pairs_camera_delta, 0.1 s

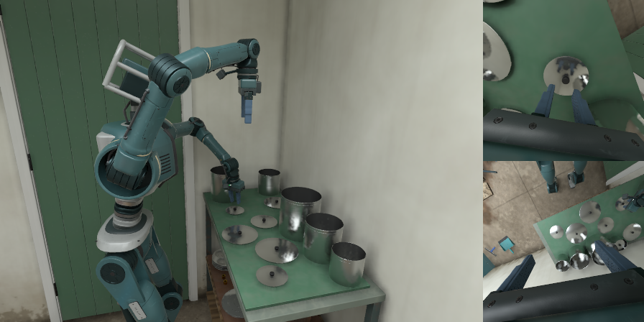R 15 -147 981, -2 95 30, -9 -30 95, 110. L -32 207 1554, 9 90 43, -82 -17 54, 32. Base. Camera 1536, 2 -95 -30

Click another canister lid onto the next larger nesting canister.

R: position x=+0 y=+0 z=+0 | L: position x=-1 y=+20 z=+8 | base forward=+0 left=+0 turn_left=+0.0
